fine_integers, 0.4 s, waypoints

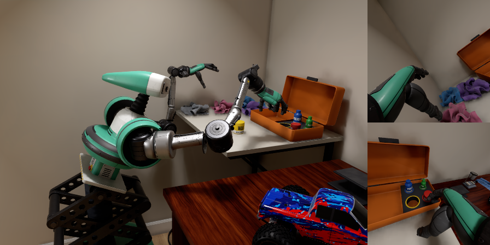R 746 -177 128, 30 35 -89, 76 -65 0, 79, tips 15 -1 125, 24 94 126, 7 94 126, -10 41 66, -22 39 60. L 648 276 204, 76 -1 -65, -65 1 -76, 96, tips 15 12 123, 21 -106 124, 4 -106 125, -13 -107 122, -28 -104 102. Base. Camera -102 -1298 498, 33 89 -31, 94 -35 1
74597,-17655,12777,-26087,-12072,-6391,7947,1533,-53,12460,2417,9388,12573,652,9400,12563,-998,4067,6570,-2158,3904,5973,64778,27647,20361,-16964,17158,-7983,9600,1509,1200,12309,2108,-10567,12423,400,-10621,12529,-1252,-10689,12155,-2813,-10438,10221,0,0,0

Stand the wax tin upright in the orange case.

62504,-10166,10444,-25552,-13180,-5766,7955,1542,-45,12463,2413,9409,12570,647,9421,12564,-1000,4071,6558,-2117,3913,5921,64755,27662,20364,-16961,17151,-7978,9600,1509,1200,12309,2108,-10566,12423,400,-10620,12530,-1252,-10689,12155,-2813,-10438,10221,-4,10,2
